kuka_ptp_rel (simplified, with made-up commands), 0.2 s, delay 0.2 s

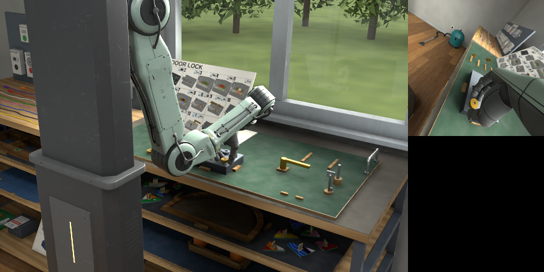R joints 18 8 105 40 -111 -80, 488 -4 66, 0 0 -100, 22 98 1, 30, tips 19 31 148, 31 80 150, 8 81 150, -13 48 80. Torso joints 731. Base. Camera -799 -758 735, 78 51 -37, 55 -83 1

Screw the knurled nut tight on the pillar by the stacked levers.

PTP_REL {A1 0.08, A2 -0.25, A3 0.18, A4 -0.01, A5 0.33, A6 0.16}
GRIP(25.3)
SET_thumb({thumb_x 0.3, thumb_y 4.6, thumb_z 0.0})
SET_index({index_x 0.0, index_y -3.9, index_z 0.0})
SET_middle({middle_x 0.0, middle_y -3.9, middle_z 0.0})
